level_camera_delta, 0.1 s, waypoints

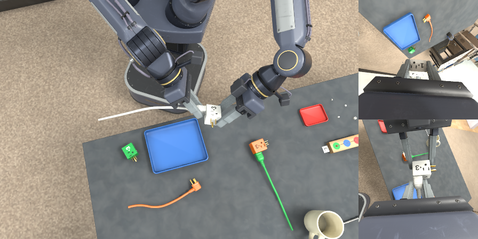R 47 677 233, 56 71 -43, -7 -48 -88, 23. L 107 676 216, -64 69 -34, -5 -48 -88, 44. Camera 936, -1 96 29, 100 1 0

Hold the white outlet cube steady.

R497500503500501499477 L501500502500503500490
